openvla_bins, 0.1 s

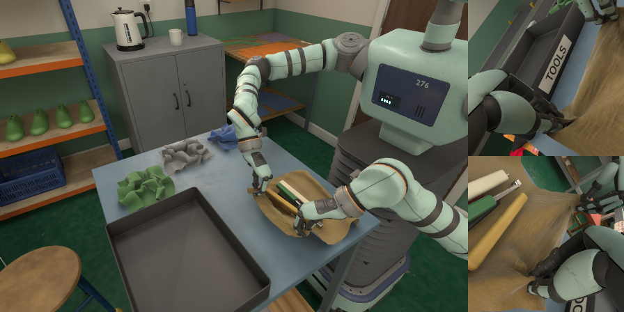R 65 96 716, -13 84 53, 52 51 -68, 0, tips 12 31 105, 18 41 105, 4 40 104. L 158 169 587, -12 79 60, 99 10 7, 0, tips 14 -36 106, 20 -43 106, 6 -40 106. Base. Camera 576, -1 -80 -60

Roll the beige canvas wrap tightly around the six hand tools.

133 122 130 122 122 136 0 128 130 126 128 127 127 128 127 127 134 122 130 128 128 139 0 128 128 128 128 128 128 128 128 128 128 128 128
